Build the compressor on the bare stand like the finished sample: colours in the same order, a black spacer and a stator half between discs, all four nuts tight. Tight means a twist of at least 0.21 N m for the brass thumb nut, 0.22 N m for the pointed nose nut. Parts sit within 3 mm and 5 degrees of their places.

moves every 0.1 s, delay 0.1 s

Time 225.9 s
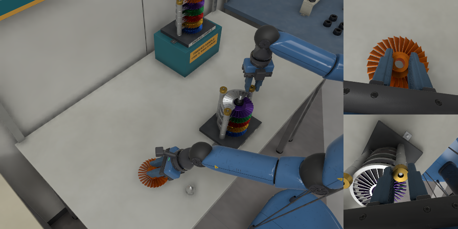C552 R573705444500600500598500481026e647658417 L481733375431571516522499597029e589663335

R500501499500557500500 L500500500
R500501499500557500500
R499501499500558500500
R499501499500558501500
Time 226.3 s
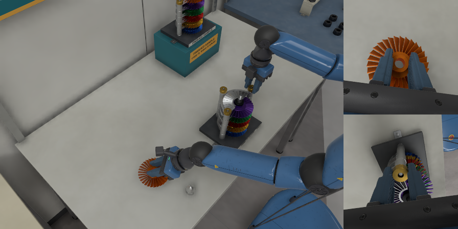C552 R573705444500600500548500412026e647658417 L481733375431571516522500597029e589663335

R499501499500557501500
R499501499500558500500
R499501500500558500500
R499501500500557500500
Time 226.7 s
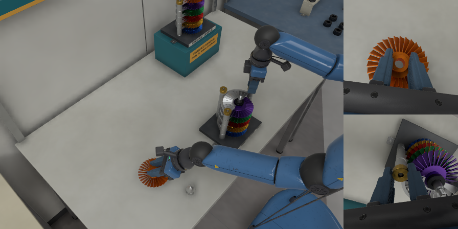C552 R573705444500600500462500408026e647658417 L481733375431571516522500597029e589663335

R499501500500557500500
R499501500500558500500
R499501500500558500500
R499501500500558500500
